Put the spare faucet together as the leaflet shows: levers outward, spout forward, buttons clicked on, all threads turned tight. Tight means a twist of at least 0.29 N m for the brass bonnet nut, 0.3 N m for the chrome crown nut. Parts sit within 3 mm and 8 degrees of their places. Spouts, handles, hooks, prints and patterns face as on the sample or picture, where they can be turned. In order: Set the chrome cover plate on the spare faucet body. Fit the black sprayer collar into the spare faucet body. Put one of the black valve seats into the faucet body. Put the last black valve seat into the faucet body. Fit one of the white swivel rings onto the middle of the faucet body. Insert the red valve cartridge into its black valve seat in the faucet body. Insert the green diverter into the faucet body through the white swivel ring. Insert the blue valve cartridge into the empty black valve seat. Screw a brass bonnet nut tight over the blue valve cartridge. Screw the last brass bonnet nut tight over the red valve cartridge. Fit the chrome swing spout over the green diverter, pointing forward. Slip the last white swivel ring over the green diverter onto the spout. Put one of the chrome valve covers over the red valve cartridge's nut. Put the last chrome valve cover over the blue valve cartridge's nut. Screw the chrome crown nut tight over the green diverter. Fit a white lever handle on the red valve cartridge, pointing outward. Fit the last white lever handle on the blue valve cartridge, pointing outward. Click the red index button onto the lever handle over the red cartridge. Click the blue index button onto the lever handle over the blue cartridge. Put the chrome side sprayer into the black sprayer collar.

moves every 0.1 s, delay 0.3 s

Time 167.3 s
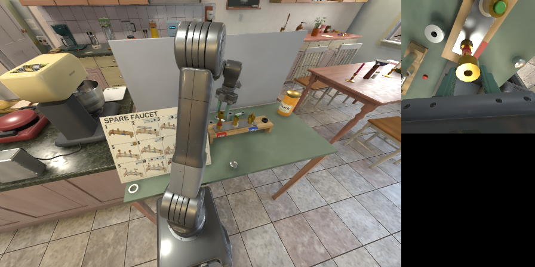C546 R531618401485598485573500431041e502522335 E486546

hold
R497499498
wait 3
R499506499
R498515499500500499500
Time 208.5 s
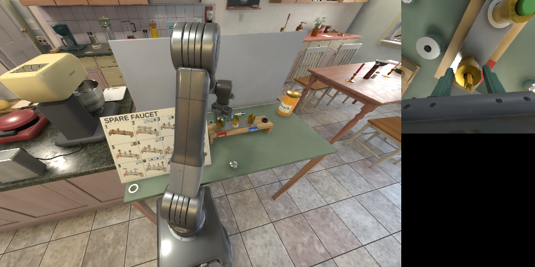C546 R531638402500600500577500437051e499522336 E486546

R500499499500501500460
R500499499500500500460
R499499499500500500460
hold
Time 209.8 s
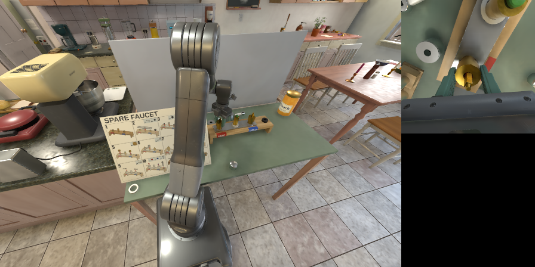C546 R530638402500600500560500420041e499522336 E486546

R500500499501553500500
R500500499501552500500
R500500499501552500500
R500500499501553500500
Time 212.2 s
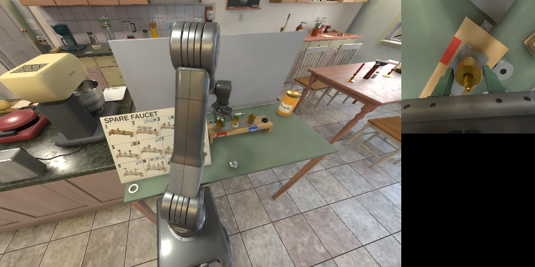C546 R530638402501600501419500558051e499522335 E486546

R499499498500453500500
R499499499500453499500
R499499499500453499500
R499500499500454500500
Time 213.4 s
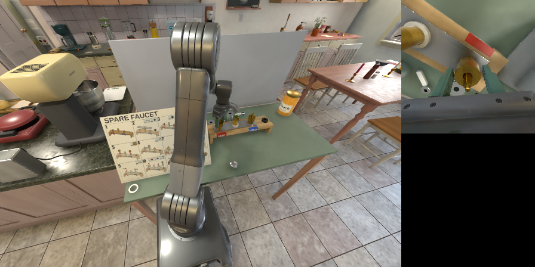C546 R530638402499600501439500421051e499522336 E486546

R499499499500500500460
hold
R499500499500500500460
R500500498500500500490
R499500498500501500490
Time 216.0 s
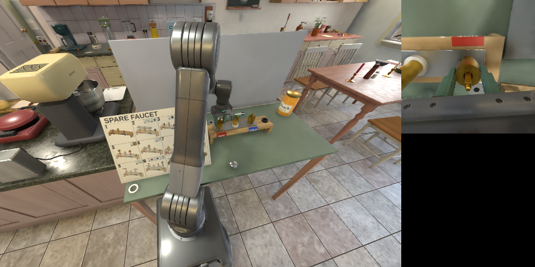C546 R530638402500600501405500469041e499522335 E486546

hold
hold
hold
R500497500
R500487499
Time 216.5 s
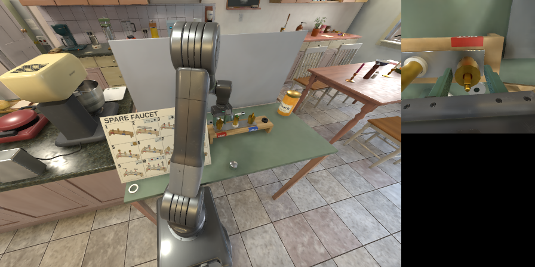C546 R530638402500600501405500470056e499522336 E486546

R499475499500501500500
R495462500500503500500
R489457502500506500500
R474467508500513500500
R459483513500521500500
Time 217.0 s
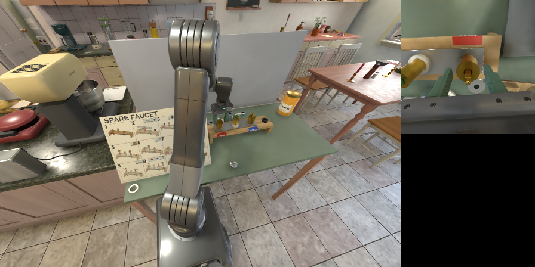C546 R530633402500600501404500471056e499521333 E486546

R453495516500526500500
R455499515500527500500
R459501513500528500500
R461502512500529501500
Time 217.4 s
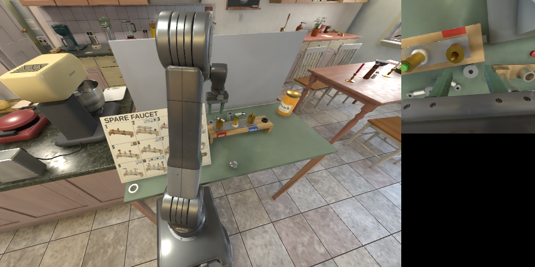C546 R523620405500600501401500485056e493518328 E486546

R463503511500529501500
R464504511500528501500
R464504511500528500500
R465506511500528500500
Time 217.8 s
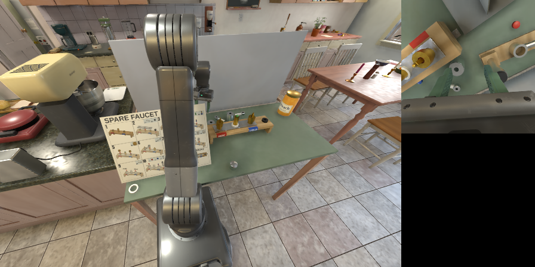C546 R502620412501600500405501531056e487519331 E486546

R465508511501528500500
R466512511501529501500
R466517511500529501500
R467523511500528501500
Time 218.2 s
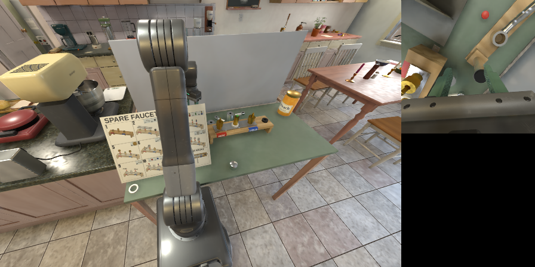C546 R487622417501600500426501567056e481521335 E486546

R471531509500527500500
R477536506501525500500
R486534504501519500500
R494526501501512501500
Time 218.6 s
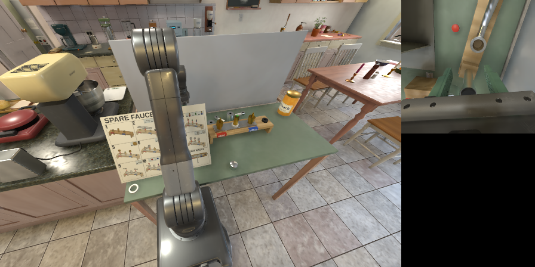C546 R472630422500600499460501592056e475526342 E486546

R499516499500506501500
R500507499500503500500
hold
R500500499
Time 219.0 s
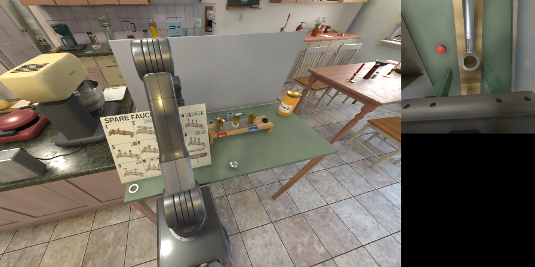C546 R466644424500600500487500599056e470532349 E486546

hold
hold
hold
hold
R501499499
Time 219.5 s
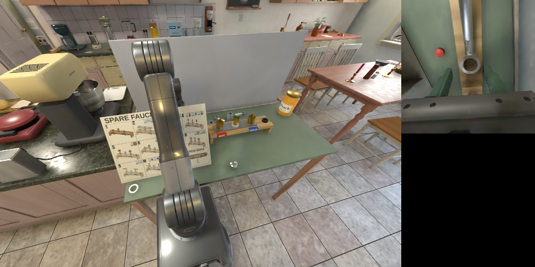C546 R465646424501600500490500600056e469533350 E486546

hold
R501500499
hold
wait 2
R501507501
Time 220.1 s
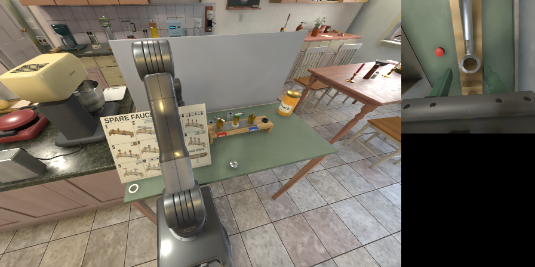C546 R466646425500600500490500600056e470533350 E486546

R501517502500501501500
R501525502
R501527501
R500522500
R500515499
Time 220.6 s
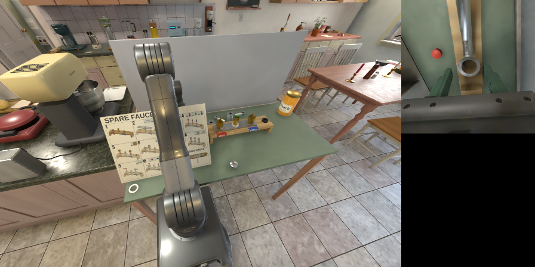C546 R466651425500600500491500600056e469535352 E486546

R500509499
R500506499
R500503499
hold
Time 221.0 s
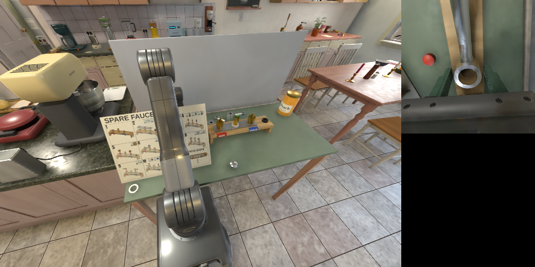C546 R466660426500600500491500600056e468539357 E486546

hold
R500499499501500500460
R500499499501500500460
R500499499500500500460
hold
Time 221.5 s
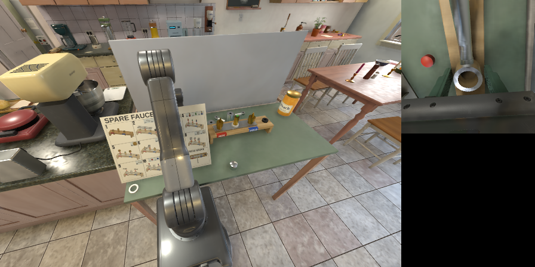C546 R466662426500600500491500600056e468540357 E486546

hold
R501499499500500500490
R501498499500500500490
R501490499500500500490
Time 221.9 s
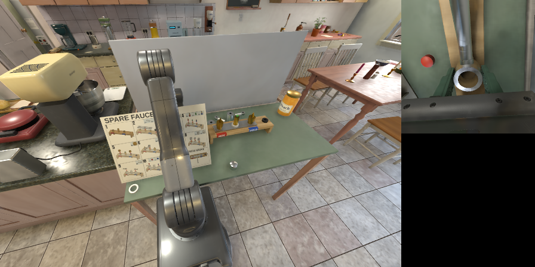C546 R466661426500600500491500600044e468540357 E486546

R500479499
R500463499501500501500
R501450499
R505444498
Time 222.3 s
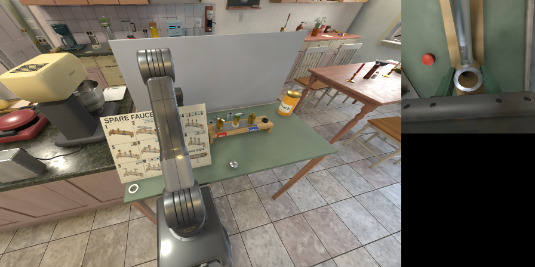C546 R466659425500600500491500600044e468539356 E486546

R509445497
R514448496
R520450496
R527454494
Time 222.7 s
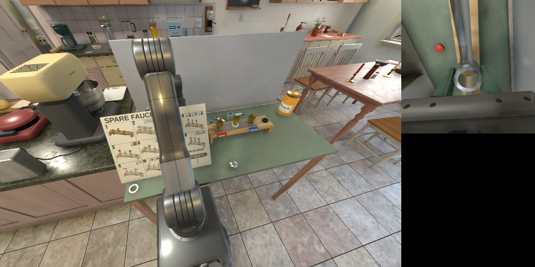C546 R468639425500600501491499600044e471531348 E486546

R533458493499499501500
R538463491499494501500
R542468491500488500500
R545472490500483500500
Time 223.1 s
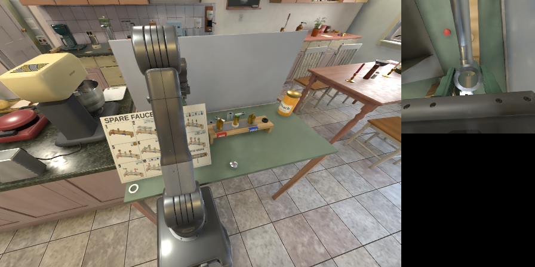C546 R477618424500600501490499600044e477524339 E486546

R547476490500480500500
R548478490500477501500
R548479489500475501500
R548479490500473500500
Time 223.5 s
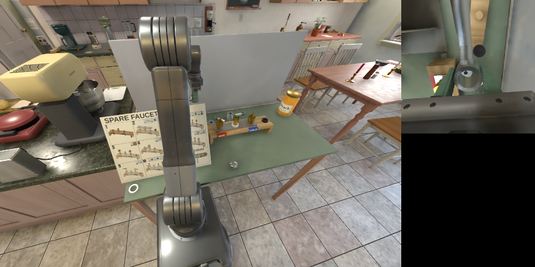C546 R496605420500600500470500596044e484520332 E486546

R547480490499472500500
R545481490499472500500
R545482490500472500500
R545484490500472500500
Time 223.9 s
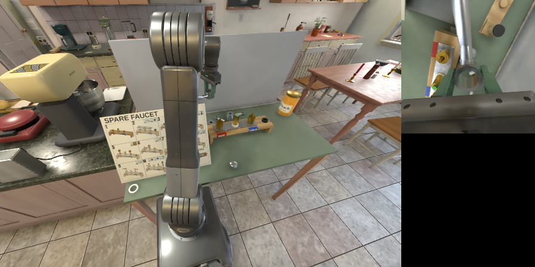C546 R516597416500600501436499577044e491518329 E486546

R546488489499472500500
R547499489499473499500
R546511490499473499500
R538527492499474500500
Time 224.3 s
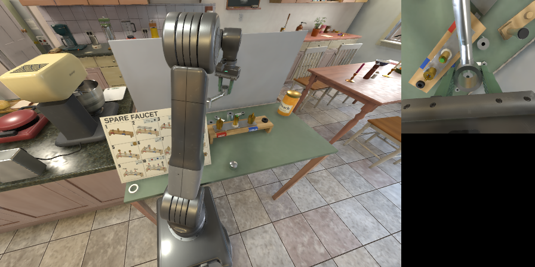C546 R533590413499600501412499548044e498518328 E486546

R527540494499475500500
R515547495500478499500
R507547497500482499500
R501539498499487500500
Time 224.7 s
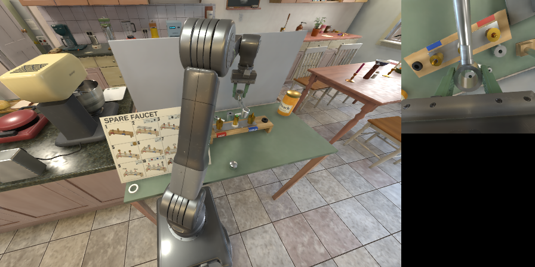C546 R552595409499600501400499509044e505520330 E486546

R499529498499491500500
R499517498499495499500
R499507498499498499500
hold
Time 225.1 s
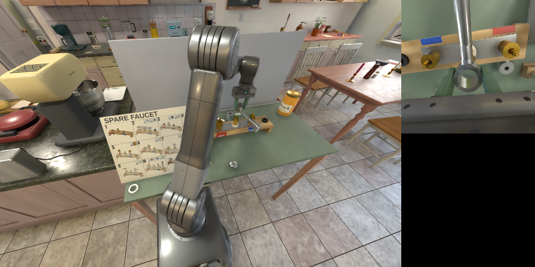C546 R557616408499600501402499479044e509524335 E486546

hold
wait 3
R498499498
hold
hold
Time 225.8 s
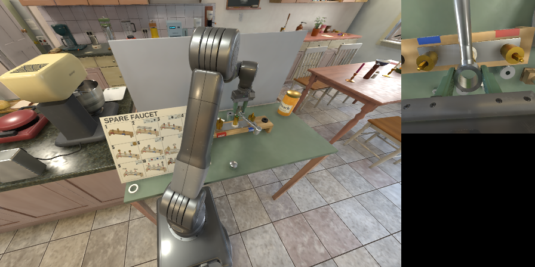C546 R557619408500600501403500476044e510524336 E486546

hold
R499501498494499498500
R499503497490499497500
R498505498488499497500
R499505497489499497500
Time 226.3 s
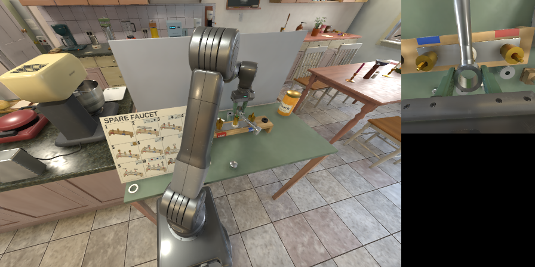C546 R557620408500600501403500476044e510524336 E486546

R499506497
R499506498
R499506498
R499505498
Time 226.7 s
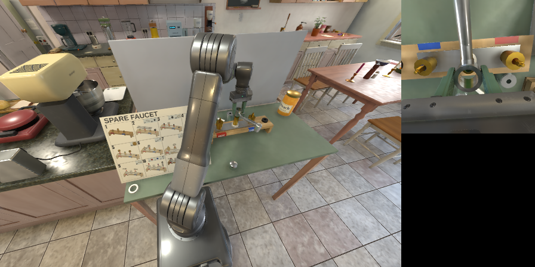C546 R557622408504599486403500475044e510528343 E486546

R500503499
R500501499
R499500498
R499501498
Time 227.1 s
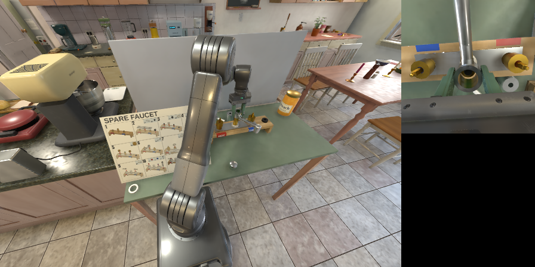C546 R556625408504599485403500475044e510529344 E486546

R499503498
R499505498
R499506498
hold
R499506498499500500500
hold
R499505498
R499502498499500499500
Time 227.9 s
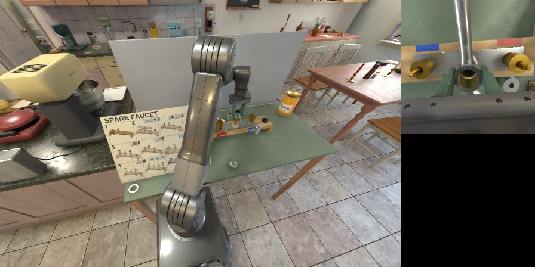C546 R557626408505599485403501475044e510530345 E486546

R499498498498501499500
hold
hold
R500499497
